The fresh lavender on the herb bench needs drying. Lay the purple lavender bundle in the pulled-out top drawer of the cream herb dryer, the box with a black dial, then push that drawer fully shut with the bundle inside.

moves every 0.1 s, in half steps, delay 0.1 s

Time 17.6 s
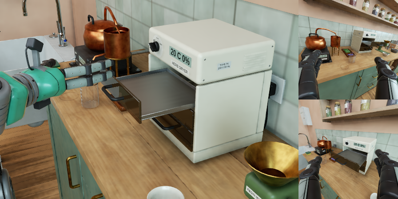C526 R461569429545507589589493456126t500425646i512574647m488574647e373542383 L346595588600507498499490400126t500575645i512426647m488426647e250563539

hold
R513498502498502503500t500506500i500494500m500494500
R532494503491508509500t500512500i500489500m500489500
R551490507485512514500t500511500i500489500m500489500
R563486511479516519500t500502500i500499500m500499500
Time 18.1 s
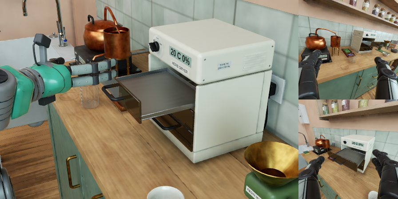C526 R467568430548515587588495453111t500436646i512563647m488563647e377537386 L346595588600507498499490400126t500575645i512426647m488426647e250563539

R569484517475520521500t500509502i500494502m500494502
R565486522475522521500t500500499i500497500m500497500
R560488526475522521500t500501499i500498499m500498499
R556490528476522520500t500498499i500503499m500503499e539448604
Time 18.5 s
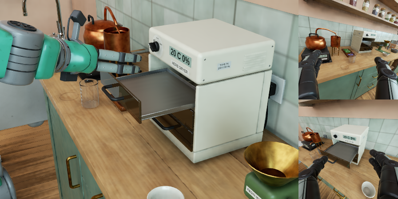C526 R481566434554539575581499442105t500438646i512560647m488560647e386524402 L346595588600507498499490400126t500575645i512426647m488426647e250563539

R552492535476522520500t500510501i500494501m500494501
R546492538475524521500t500501500i500499500m500499500
R543496550476522520500t500505500i500495500m500495500
R541500566480518518500t500496499i500502499m500502499
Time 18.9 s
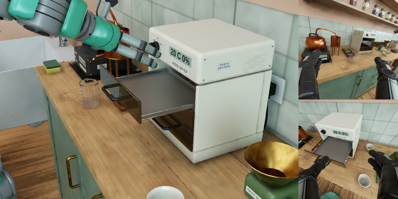C526 R492565442556560557572500430099t500442646i512558648m488558648e395516427 L346595588600507499499490400126t500575645i512426647m488426647e250563539

R534504586482514514500e530510623
R524512604487512511500e517524620
R510518610490510507500e501534609
R494520611493508507500t500499500e488540599
